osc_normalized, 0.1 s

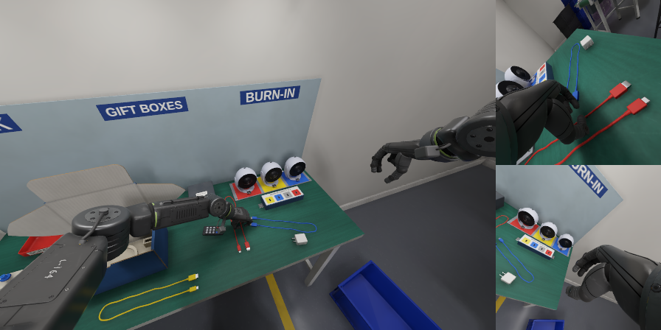R 424 -376 1181, 0 0 -100, 100 0 0, 26, tips 13 20 105, 20 59 105, 5 59 105, -8 34 56, -18 33 50. L 520 -15 817, 0 0 -100, -24 97 0, 7, tips 15 -26 91, 15 -53 92, 5 -36 62, -8 -33 56, -18 -33 50. Base. Camera 139 -9 1462, 78 -6 -63, -8 -100 0

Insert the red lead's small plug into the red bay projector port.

[0.000, 0.000, 0.000, 0.000, 0.000, 0.000, 0.36, 0.000, 0.000, 0.000, 0.000, 0.000, 0.000, 0.000, 0.000, 0.000, 0.000, 0.000, 0.000, 0.000, 0.000, 0.000, -0.002, -0.002, -0.033, 0.000, 0.000, 0.000, 0.83, 0.000, 0.000, 0.000, 0.000, 0.000, 0.000, 0.000, 0.000, 0.000, 0.000, 0.000, 0.000, 0.000, 0.000, 0.000, 0.000, 0.000, 0.000]
